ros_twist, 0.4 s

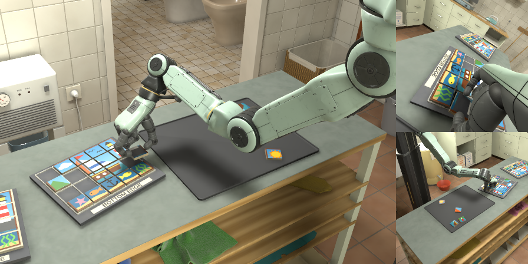R 684 -14 42, -12 4 -99, 37 93 -1, 25, tips 22 26 129, 22 87 130, 8 54 75, -14 52 67. Base. Camera -22 860 891, 41 -71 -57, -85 -52 4

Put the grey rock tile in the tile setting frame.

twist: {linear: {x: 0.022, y: 0.045, z: -0.021}, angular: {x: 0.00, y: 0.01, z: 0.31}}
gripper: {position: 0.010}
thumb: {thumb_x: 0.000, thumb_y: 0.000, thumb_z: 0.000}
index: {index_x: 0.000, index_y: 0.000, index_z: 0.000}
middle: {middle_x: 0.000, middle_y: 0.000, middle_z: 0.000}
ring: {ring_x: 0.000, ring_y: 0.000, ring_z: 0.000}
cmd_vel: {linear: {x: 0.000, y: 0.000}, angular: {z: 0.000}}
